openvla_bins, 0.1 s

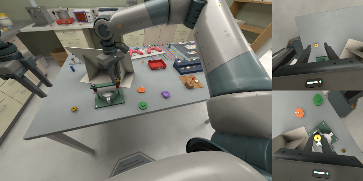R -115 -63 533, 1 67 74, -59 60 -54, 30. L -437 -4 439, 0 67 74, -23 -72 65, 60. Camera 502, 0 -67 -74

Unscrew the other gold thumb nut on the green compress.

128 128 128 127 99 95 41 128 128 128 128 128 128 120
